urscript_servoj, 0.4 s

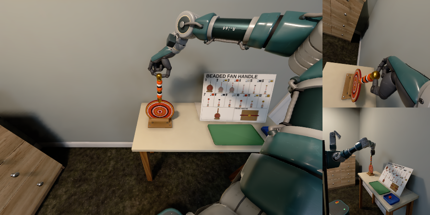R joints -33 128 40 92 -49 55 164, 561 -235 315, -2 0 -100, 79 61 -2, 9, tips 16 30 106, 18 65 108, 7 43 66, -10 40 58, -21 40 53. Torso joints 527. Base. Head -25 42. Camera 128 -40 555, 67 -31 -67, -42 -91 0
servoj([-0.5678, 2.2402, 0.6916, 1.5988, -0.8499, 0.9572, 2.8592])
rq_move(230)
set_thumb([0.016, 0.030, 0.106])
set_index([0.018, 0.065, 0.108])
set_middle([0.007, 0.043, 0.066])
set_ring([-0.010, 0.040, 0.058])
set_little([-0.021, 0.040, 0.053])
set_torso([0.527])
set_base([0.000, 0.000, 0.0000])
set_head([-0.4368, 0.7324])

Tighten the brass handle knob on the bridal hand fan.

servoj([-0.3394, 2.5005, 0.2845, 1.6996, -0.6576, 0.6928, 3.0442])
rq_move(255)
set_thumb([0.018, 0.039, 0.103])
set_index([0.019, 0.057, 0.104])
set_middle([0.007, 0.044, 0.064])
set_ring([-0.011, 0.042, 0.057])
set_little([-0.021, 0.041, 0.052])
set_base([0.000, 0.000, -0.0007])
set_head([-0.4349, 0.7330])
